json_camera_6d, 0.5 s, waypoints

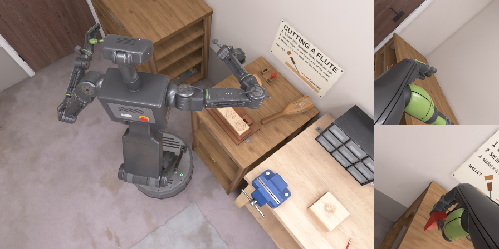R 275 -366 1570, 5 34 94, 80 -58 17, 1, tips -1 43 119, 20 54 124, 5 64 128, -13 54 122, -28 56 109. L -486 -531 1556, 82 -54 17, 57 78 -26, 96, tips 15 12 123, 21 -106 124, 4 -106 125, -13 -107 122, -28 -104 102. Base. Camera 2278, -2 -42 -91
{"right": {"position": [0.275, -0.366, 1.570], "rotation": [-0.599, -0.742, 0.302, 0.799, -0.578, 0.166], "gripper": 0.001, "thumb": [-0.001, 0.043, 0.119], "index": [0.020, 0.054, 0.124], "middle": [0.005, 0.064, 0.128], "ring": [-0.013, 0.054, 0.122], "little": [-0.028, 0.056, 0.109]}, "left": {"position": [-0.486, -0.531, 1.556], "rotation": [-0.007, -0.312, -0.950, 0.571, 0.779, -0.259], "gripper": 0.096, "thumb": [0.015, 0.012, 0.123], "index": [0.021, -0.106, 0.124], "middle": [0.004, -0.106, 0.125], "ring": [-0.013, -0.107, 0.122], "little": [-0.028, -0.104, 0.102]}, "base": [0.000, 0.000, 0.000]}

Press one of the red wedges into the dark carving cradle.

{"right": {"position": [0.270, -0.366, 1.569], "rotation": [-0.629, -0.719, 0.294, 0.776, -0.601, 0.190], "gripper": 0.000, "thumb": [0.029, 0.082, 0.093], "index": [0.020, 0.032, 0.112], "middle": [0.006, 0.036, 0.110], "ring": [-0.012, 0.049, 0.120], "little": [-0.028, 0.056, 0.109]}, "left": {"position": [-0.486, -0.531, 1.556], "rotation": [-0.007, -0.311, -0.950, 0.571, 0.779, -0.259], "gripper": 0.096, "thumb": [0.015, 0.012, 0.123], "index": [0.021, -0.106, 0.124], "middle": [0.004, -0.106, 0.125], "ring": [-0.013, -0.107, 0.122], "little": [-0.028, -0.104, 0.102]}, "base": [0.000, 0.000, 0.000]}
